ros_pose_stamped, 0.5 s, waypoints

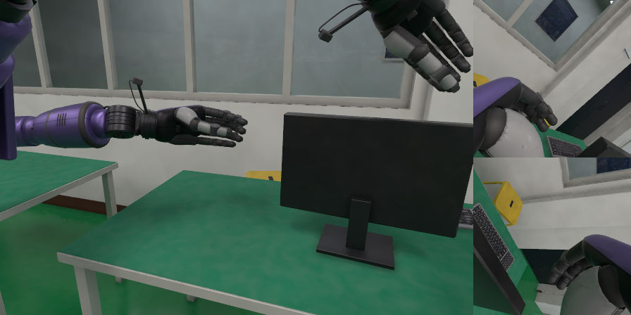R 707 -1058 1226, -12 -70 -71, 99 -17 0, 90, tips 26 24 217, 37 140 219, 7 140 219, -22 141 213, -48 144 191. L 745 -524 1075, -6 -99 -16, -100 6 0, 90, tips 26 -24 217, 37 -140 219, 7 -141 219, -22 -141 213, -48 -144 192. Camera -140 -836 1264, 91 31 -29, 32 -95 0
right_pose: {position: {x: 0.7067, y: -1.0577, z: 1.2259}, orientation: {x: 0.707, y: 0.595, z: -0.292, w: 0.247}}
right_gripper: {position: 0.0902}
right_thumb: {thumb_x: 0.0261, thumb_y: 0.0238, thumb_z: 0.2174}
right_index: {index_x: 0.0370, index_y: 0.1398, index_z: 0.2194}
right_middle: {middle_x: 0.0068, middle_y: 0.1405, middle_z: 0.2189}
right_ring: {ring_x: -0.0221, ring_y: 0.1407, ring_z: 0.2126}
right_little: {little_x: -0.0479, little_y: 0.1442, little_z: 0.1914}
left_pose: {position: {x: 0.7453, y: -0.5236, z: 1.0751}, orientation: {x: 0.521, y: -0.555, z: 0.443, w: 0.473}}
left_gripper: {position: 0.0904}
left_thumb: {thumb_x: 0.0262, thumb_y: -0.0235, thumb_z: 0.2174}
left_index: {index_x: 0.0366, index_y: -0.1397, index_z: 0.2192}
left_middle: {middle_x: 0.0071, middle_y: -0.1405, middle_z: 0.2192}
left_ring: {ring_x: -0.0218, ring_y: -0.1410, ring_z: 0.2128}
left_little: {little_x: -0.0478, little_y: -0.1439, little_z: 0.1915}

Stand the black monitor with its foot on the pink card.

finished: true
